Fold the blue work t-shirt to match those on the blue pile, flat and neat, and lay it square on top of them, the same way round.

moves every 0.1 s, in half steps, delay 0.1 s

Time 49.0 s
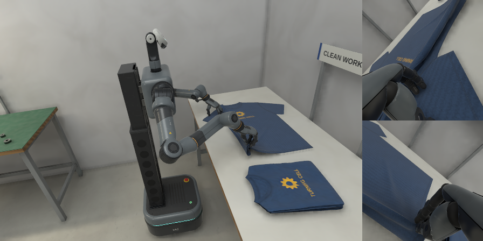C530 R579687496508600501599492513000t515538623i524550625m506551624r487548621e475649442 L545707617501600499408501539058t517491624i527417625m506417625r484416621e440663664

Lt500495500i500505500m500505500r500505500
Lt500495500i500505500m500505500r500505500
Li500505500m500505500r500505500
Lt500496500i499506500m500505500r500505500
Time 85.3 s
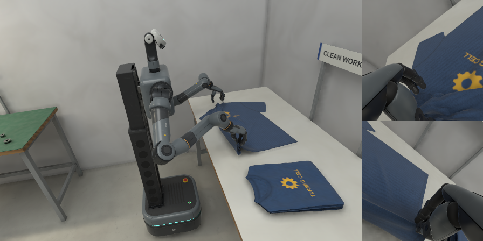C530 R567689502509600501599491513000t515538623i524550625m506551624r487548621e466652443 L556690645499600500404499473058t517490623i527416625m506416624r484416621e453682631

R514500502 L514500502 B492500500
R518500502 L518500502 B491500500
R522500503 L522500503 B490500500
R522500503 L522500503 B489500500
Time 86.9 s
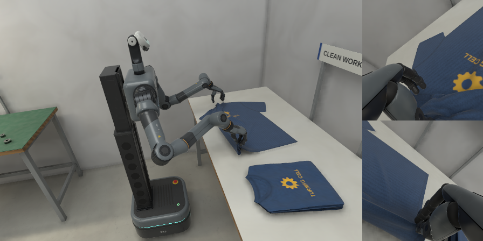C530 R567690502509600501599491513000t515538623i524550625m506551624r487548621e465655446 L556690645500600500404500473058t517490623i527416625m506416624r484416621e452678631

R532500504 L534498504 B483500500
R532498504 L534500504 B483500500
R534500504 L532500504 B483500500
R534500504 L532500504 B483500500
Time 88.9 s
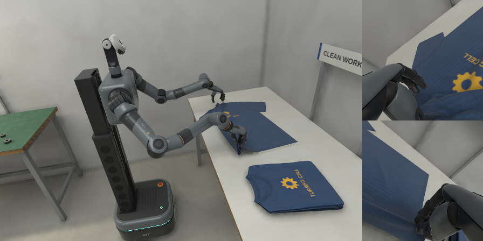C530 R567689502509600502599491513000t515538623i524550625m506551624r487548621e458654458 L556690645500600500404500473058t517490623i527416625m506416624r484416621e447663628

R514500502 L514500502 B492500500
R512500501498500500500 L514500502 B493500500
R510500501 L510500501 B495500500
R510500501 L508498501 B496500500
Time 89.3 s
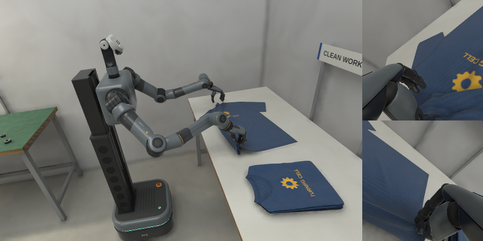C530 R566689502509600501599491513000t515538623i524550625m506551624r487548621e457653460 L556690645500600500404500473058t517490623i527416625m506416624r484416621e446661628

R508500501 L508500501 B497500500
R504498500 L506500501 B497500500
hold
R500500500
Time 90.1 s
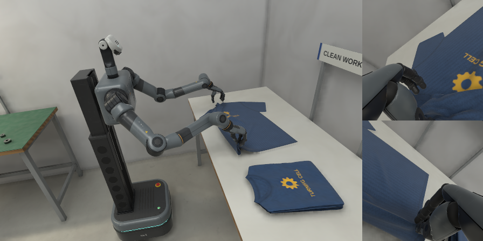C530 R566690502509600501599491513000t515538623i524550625m506551624r487548621e456653461 L556690645500600500404500473058t517490623i527416625m506416624r484416621e446660627

L491500495500494500500
L483500490500488498500
L478502485500486498500
L474502483500484500500
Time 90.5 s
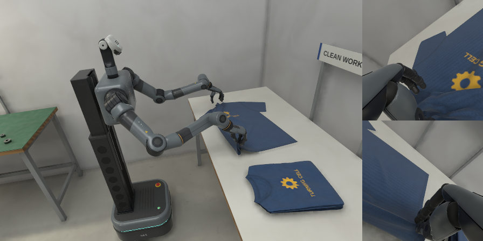C530 R566690502509600501599491513000t515538623i524550625m506551624r487548621e456653461 L554690643501600500405501468058t517490623i527416625m506416624r484416621e444662627

L472504482500482502500
L472504480500482500500
L470508478500480500500
L468510478500478502500e479518493
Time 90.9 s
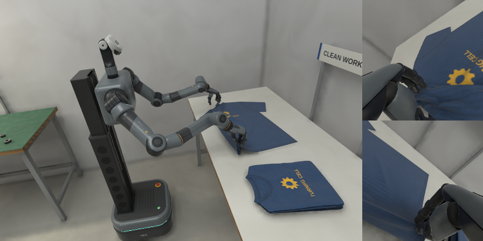C530 R566690502509600501599491513000t515538623i524550625m506551624r487548621e456653461 L548691639501600500411501455058t517490623i527416625m506416624r484416621e439667624

L468510478500480502500e477514505
L468510480500480500500e478514501
L467512476500478500500e478514497
L465514474500476500500e480512500
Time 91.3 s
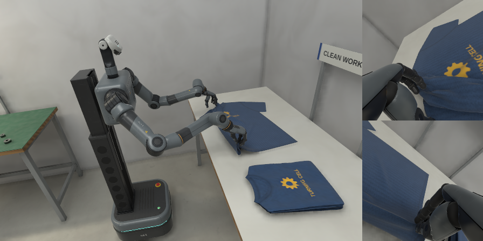C530 R566689502509600501599491513000t515538623i524550625m506551624r487548621e456653461 L541693634501600500419501441058t517490623i527416625m506416624r484416621e434670623

L467518474500478502500e480512496
L469522476500480502500e484510498
L478522481500484500500e487506508
L485524490500490500500e489504507
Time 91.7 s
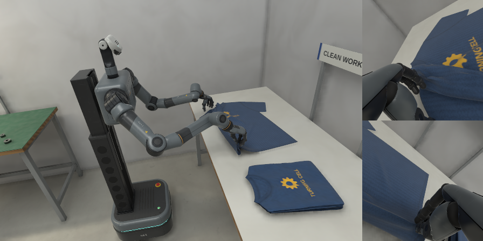C530 R566690502509600501599491513000t515538623i524550625m506551624r487548621e456653461 L534697629501600500430501428058t517490623i527416625m506416624r484416621e429673622

L491526495
L496526498
L498526500
L498524500
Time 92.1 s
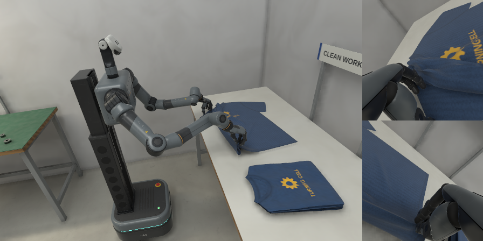C530 R566689502509600501599491513000t515538623i524550625m506551624r487548621e456653461 L532703628501600500432501426058t517490623i527416625m506416624r484416621e427674623

L500514500
hold
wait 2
L500504500
L500508500
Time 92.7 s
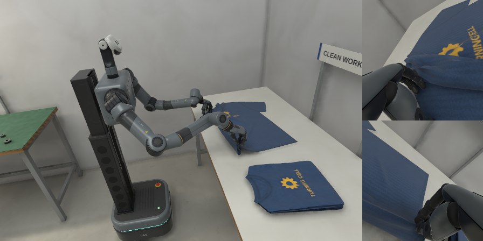C530 R566690502509600501599491513000t515538623i524550625m506551624r487548621e456653461 L532706628501600500432501426058t517490623i527416625m506416624r484416621e426675623

L498508500
hold
hold
hold
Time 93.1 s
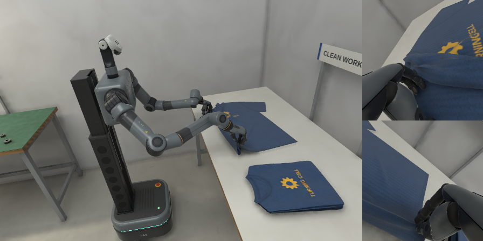C530 R566689502509600501599491513000t515538623i524550625m506551624r487548621e456653461 L532707628501600500432501426058t517490623i527416625m506416624r484416621e426675623

L500502500
hold
L500502500
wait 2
L502502502t500496500i500503500m500503500r500503500
L503502504t500494500i499505500m500505500r500505500
L503502504i499505500
L503502504t500495500i500505500m500505500r500505500
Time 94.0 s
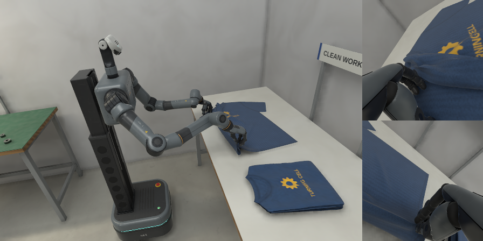C530 R566689502509600501599491513000t515538623i524550625m506551624r487548621e456653461 L532707628501600500432501426053t517488623i527419625m506418624r484419621e426675623

L503502504t500496500i500505500m500505500r500505500
L503502504t500496500i500505500m500505500r500505500
L503502506t500496500i500505500m500505500r500505500
L503502506i500505500m500505500r500505500
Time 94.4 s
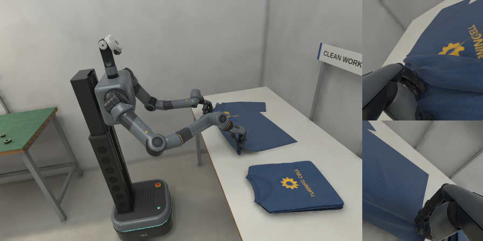C530 R566689502509600501599491513000t515538623i524550625m506551624r487548621e456653461 L533707629501600500432501426042t517483623i526424625m506424624r485425621e427674623

L503502504t500496500i500505500m500504500r500505500
L503502504i500505500m500504500r500505500
L505502507t500496500i500505500m500504500r500505500
L505502507t500496500i500505500m500504500r500505500
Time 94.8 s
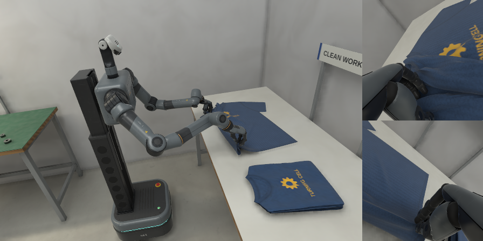C530 R566689502509600501599491513000t515538623i524550625m506551624r487548621e456653461 L534707630501600500432501426033t517480623i526430625m506430624r485431621e428674623

L503502506t500496500i500505500m500504500r500506500
L503502506t500496500i500505500m500504500r500506500
L503502504t500496500i500505500m500504500r501506500
L503502504t500496500i500505500m500504500r501506500
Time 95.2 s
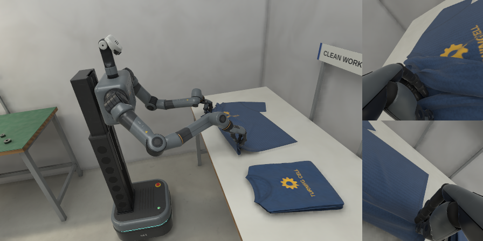C530 R566689502509600501599491513000t515538623i524550625m506551624r487548621e456653461 L535707631501600500432501426024t517476623i525436625m506435624r486438621e428673623

L503502506t500495500i500505500m500504500r501506500
L505502507t500495500i500505500m500504500r501506500
Lt500495500i500505500m500504500r501506500
L503502504t500495500i500505500m500504500r501506500
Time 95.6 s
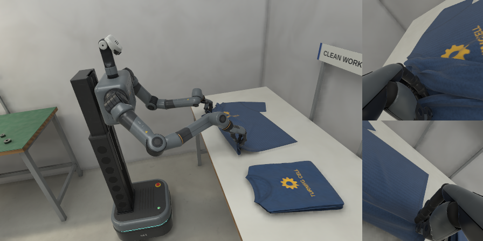C530 R566689502509600501599491513000t515538623i524550625m506551624r487548621e456653461 L536707632501600500432501426013t517471623i524443625m506440624r487445621e429673624

L501500504t500495500i499506500m500504500r500505499
Lt500495500i499506499m500504500
Lt500494500i499506499m500504501
Lt500494500m500504501r500501500
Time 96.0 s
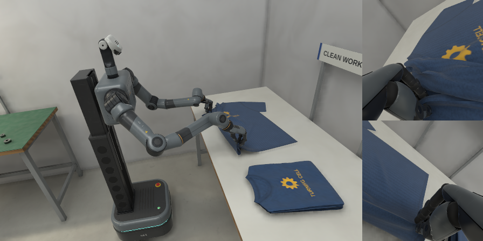C530 R566690502509600501599491513000t515538623i524550625m506551624r487548621e456653461 L536707633501600500432501426004t517467624i524448625m506445624r487452621e430673624

Lt500493500m500505500
Lt500495499i500502499m500502499
Lt502482494i499511496m500506497
Lt504469487i498519492m500510495
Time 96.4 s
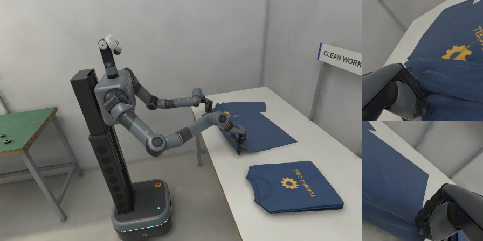C530 R566689502509600501599491513000t515538623i524550625m506551624r487548621e456653461 L536707633501600500432501426001t517465625i524448625m506448625r487452621e430673624

Lt506460480i498525488m500513493
hold
L500500500
L500494502
L500490504500504500500
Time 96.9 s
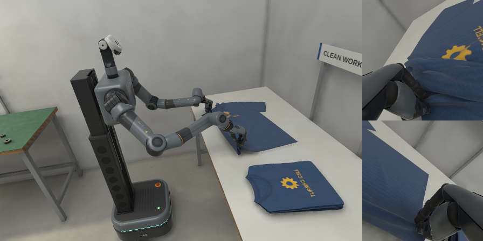C530 R566689502509600501599491513000t515538623i524550625m506551624r487548621e456653461 L536707633501600500432501426000t516464625i524449625m506449625r487452621e430673624

L497486506500506500500
L495486505500508500500
L495490507500512500500
L493496509500518500500
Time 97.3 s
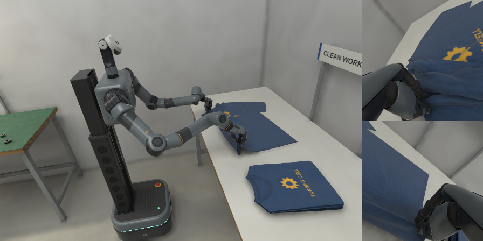C530 R566690502509600501599491513000t515538623i524550625m506551624r487548621e456653461 L536704634501600500429501430000t516464625i524449625m506449625r487452621e429673625

L490498515500522500500
L490498519500526500500
L487498521500530500500t506461480
L487498521500532500500
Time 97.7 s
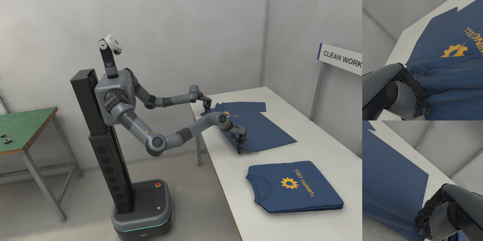C530 R566690502509600501599491513000t515538623i524550625m506551624r487548621e456653461 L534704637501600501417501444000t516464625i524449625m506449625r487452621e425673630

L489500521500532500500
L489498521498530500500
L489500521498526500500e482492534
L492500519500526500500
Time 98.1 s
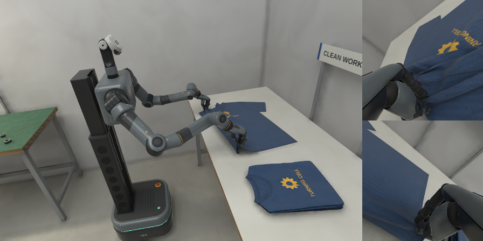C530 R566690502509600501599491513000t515538623i524550625m506551624r487548621e456653461 L531704642501600500406501465000t516464624i524449625m506449625r487452621e420673636

L492500517500524500500
L492500515500520500500
L494498513500518500500
L495498511500514500500
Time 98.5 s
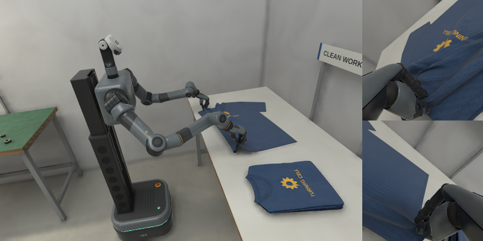C530 R566689502509600501599491513000t515538623i524550625m506551624r487548621e456653461 L530704645501600500402501482000t516464624i524449625m506449625r487452621e417671642

L497500510500508500500
hold
hold
hold
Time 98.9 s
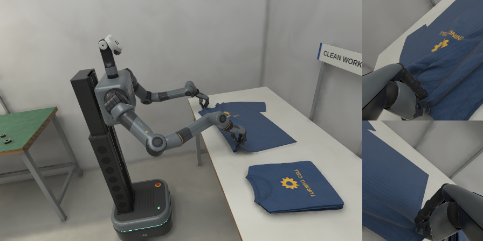C530 R566690502509600501599491513000t515538623i524550625m506551624r487548621e456653461 L529703646501600500401501487000t516464624i524449625m506449625r487452621e416670644

hold
R495500505 L496500501
R493498511 L492502501
R488498517 L490502501
R487498521 L490500499
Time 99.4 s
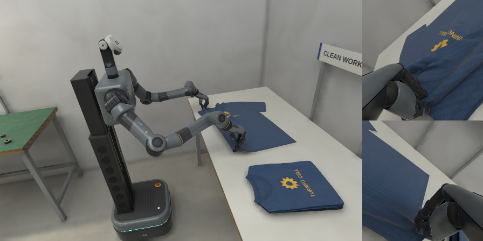C530 R565689504509600501599491512000t515538623i524550625m506551624r487548621e456653461 L528704646501600500401501487000t516464624i524449625m506449625r487452621e415670644

R487500523 L488500499
R485500522 L488500499
R487500521 L488500499
R490500517 L486500498
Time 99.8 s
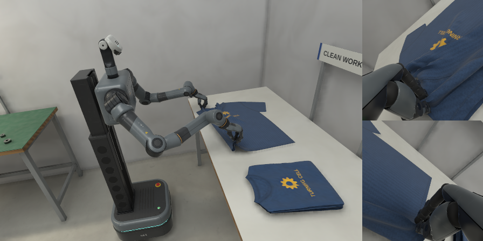C530 R562689508509600501599491512000t515538623i524550625m506551624r487548621e455655462 L526704646501600500401501487000t516464624i524449625m506449625r487452621e413671644

R491498509 L486500498
R492498503 L486500498
R492498499 L484500496500500502500
R490500499 L484500498
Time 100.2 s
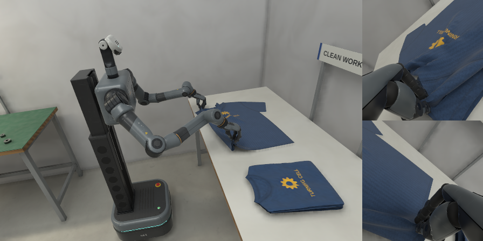C530 R561689510509600501599491513000t515538623i524550625m506551624r487548621e455656462 L523704645501600500401501487000t516464624i524449625m506449625r487452621e410671645

R488500501 L482500498
R488498501 L482500498
R486498500 L480500498
R486498500 L480500498
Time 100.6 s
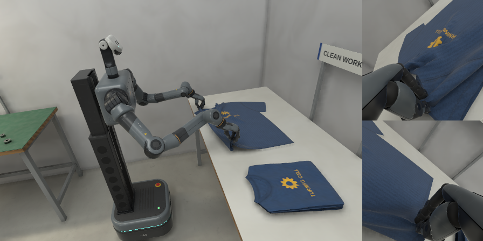C530 R559689510509600501599491512000t515538623i524550625m506551624r487548621e453656461 L520704645501600500401501487000t516463624i524448625m506447626r487452621e407672645

R486498500 L480502498
R486498500 L480502498t507463481
R486498500 L478500497
R486496500 L478500497
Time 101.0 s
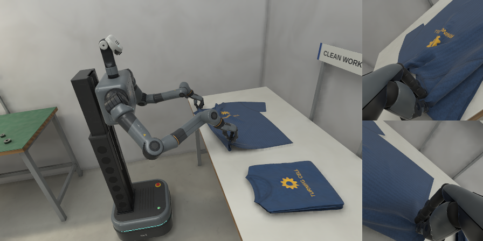C530 R556690510509600501599491513000t515538623i524550625m506551624r487548621e451657460 L518704644501600500401501487000t514460623i524447626m506444627r487452621e405672645

R486496500 L478502497
R486496500 L478502497
R486496500 L478502497
R488496501 L478502497
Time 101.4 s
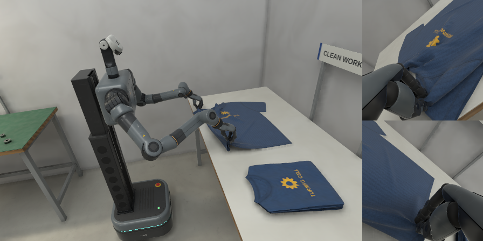C530 R554690511508600500599492513000t515538623i524550625m506551624r487548621e450658459 L516704644502600500401502487000t513458623i524446626m506441628r487452621e402673645

Lt509468483m500520490
hold
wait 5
R494496497
hold
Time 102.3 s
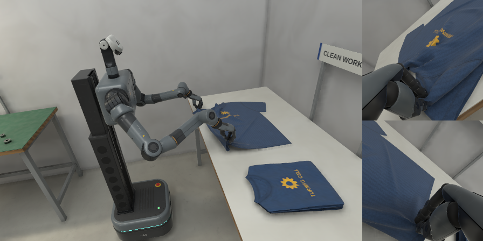C530 R553690511508600501599492513000t515538623i524550625m506551624r487548621e449658459 L516704644502600500401502487000t513457622i524445626m506441628r487452621e401673645

hold
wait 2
R492494499 L478502497
R488494499 L474502497
R486496498 L470502496
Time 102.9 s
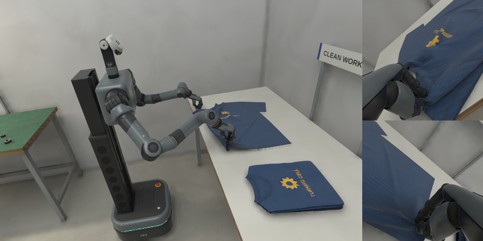C530 R553690511508600501599492513000t515538623i524550625m506551624r487548621e449658458 L515704644502600500401502487000t513457622i524445626m506441628r487452621e401673645

R488496499 L470502496
R488496499 L472502497
R488496499 L472502497
R488496499 L470502496
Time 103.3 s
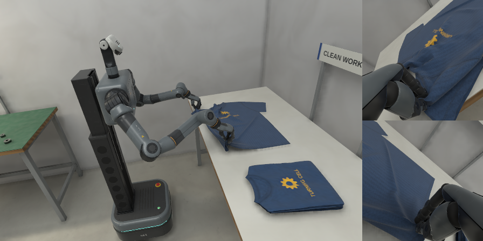C530 R551690511508600501599492513000t515538623i524550625m506551624r487548621e448658458 L512704643502600500401502487000t513457622i524445626m506441628r487452621e398673645

R486494498 L470502496
R486494498 L470502496
R488496499 L470502496
R488496499 L472502497
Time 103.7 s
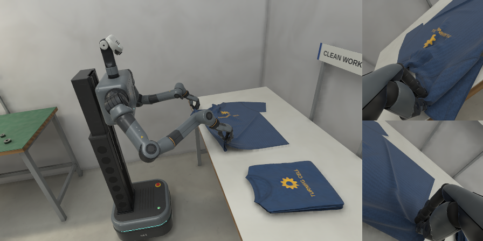C530 R550690510508600501599492513000t515538623i524550625m506551624r487548621e447658457 L509704643502600500401502487000t513456622i524445626m506441628r487452621e396674645

R488496499 L472502497
R488496499 L470502496
R488496499 L470502496
R486496500 L470502496
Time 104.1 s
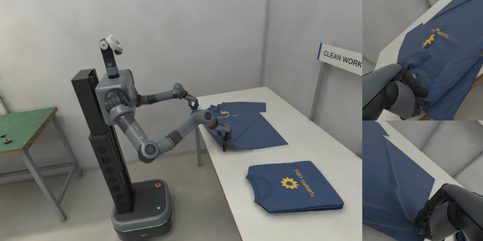C530 R548690510508600500599492513000t515538623i524550625m506551624r487548621e446659456 L506704643502600500401502487000t513456622i524445626m506441628r487452621e393674644

R486496500 L470502496
R488494499 L470502496
R488494499 L472502497
R488496499 L472502497
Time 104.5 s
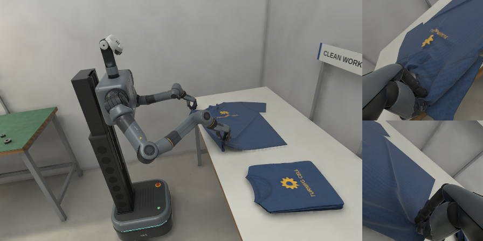C530 R547690510508600500599492513000t515538623i524550625m506551624r487548621e445659456 L504704642502600500401502487000t513456622i524445626m506441628r487452621e390674644

R488496499 L470502496
R488496499 L470502496
R488496499 L470502496
R488496499 L470502496
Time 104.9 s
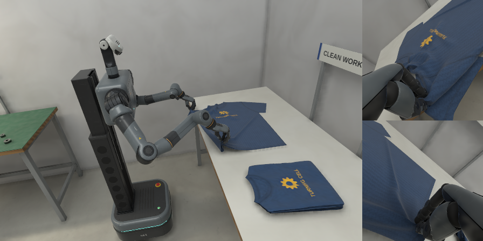C530 R545690510508600500599492513000t515538623i524550625m506551624r487548621e444659455 L501704642502600500401502487000t513456622i524445626m506441628r487452621e387674644

R488496499 L472502497
R488496499 L472502497
R486494498 L470502496
R486494498 L470502496
